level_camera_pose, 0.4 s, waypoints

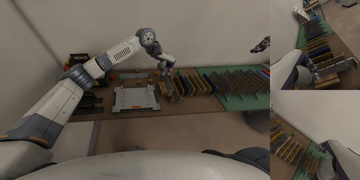R 477 178 284, 0 100 0, -6 0 100, 96, tips 15 -12 123, 21 106 124, 4 106 125, -13 107 122, -28 104 102. L 169 338 377, 12 98 -18, -97 8 -22, 0, tips 15 -41 124, 16 -53 125, 6 -44 67, -9 -40 60, -21 -39 54. Base. Head -4 52. Camera 477, 0 78 62, 100 0 0
R619544321500600500494500600096t500500500i500500500m500500500r500500500l500500500 L542584344512598482403508478000t500500500i500500500m500500500r500500500l500500500 B500500500 E500500

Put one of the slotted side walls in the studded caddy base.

L530579343518598487419507442000t501489496i502512495m500500496r500499497l500499498
